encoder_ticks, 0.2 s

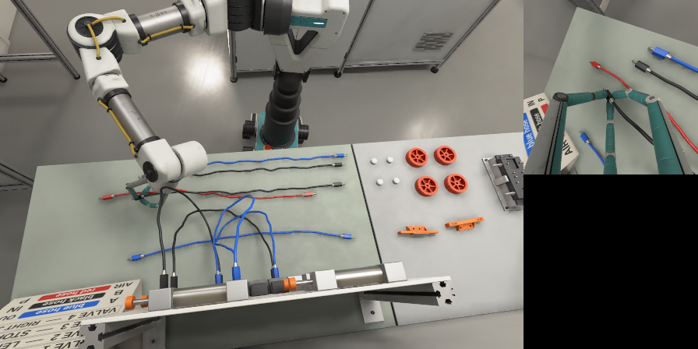R joints 108 59 -109 101 -118 100 118, 554 -457 52, 12 -60 -79, -15 77 -62, 9, tips 0 -14 197, 8 4 198, -9 4 198. Torso joints 292. Base. Camera 797 -125 904, -38 3 -93, -6 100 6
3275,2723,813,3193,700,3188,3393,9,0,-14,197,8,4,198,-9,4,198,292,0,0,2048

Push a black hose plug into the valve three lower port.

3285,2723,820,3192,707,3202,3384,17,0,3,191,-20,-10,184,19,-10,184,292,0,0,2048
